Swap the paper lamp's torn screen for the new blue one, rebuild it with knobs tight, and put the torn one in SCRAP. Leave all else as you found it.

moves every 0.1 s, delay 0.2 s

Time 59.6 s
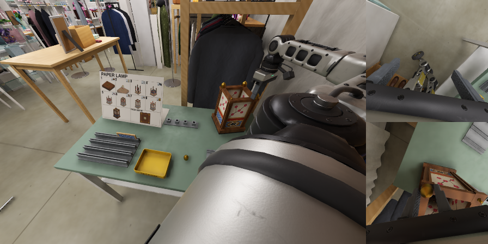C545 R593586374500600500415500447024e606532303 L401566184500600500480500598110e429537122 E450545

R500500500500497500500
R500500500500483500500
R500500500500470500500
R500500500500476500500
hold
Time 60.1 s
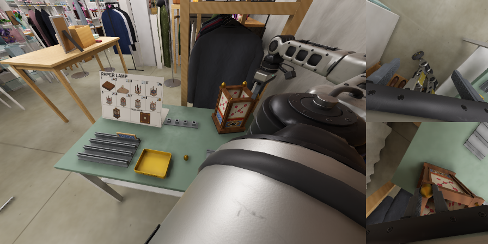C545 R593586374500600500430500429023e606532303 L401566184500600500480500598110e429537122 E450545

hold
hold
R500500500500478500500
R500500500500457500500e500503501
R500500500500448500500
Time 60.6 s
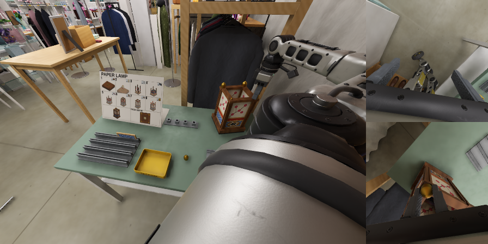C545 R593586374500600500446500416023e606532303 L401566184500600500480500598110e429537122 E450545

R501500500500448500500
R501500500500448500500
R500500501500447500500e500502501
R500500501500447499500
R500500501500447499500
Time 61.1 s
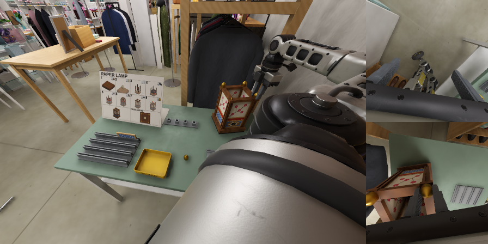C545 R593586374499600500538500408023e606532303 L401566184500600500480500598110e429537122 E450545

R500500500500448500500
R500500500500448500500e500502501
R500500501500447500500
R500500501500447500500
R499500501500447500500
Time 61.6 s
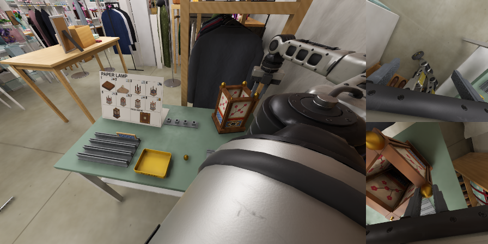C545 R593585374500600500598500479023e606532303 L401566184500600500480500598110e429537122 E450545

R499500501500447499500
R499500501501447500500e501503500
R500500501501448500500
R500500500501448500500
R500500500500447499500
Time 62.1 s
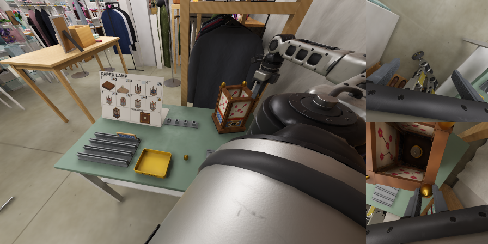C545 R593586374500600500572500569023e606533303 L401566184500600500480500598110e429537122 E450545

R500500500500447499500
R500500501501447500500e500501501
R500500500501448500500
R500500500501448500500
R500500500501447500500e501502499
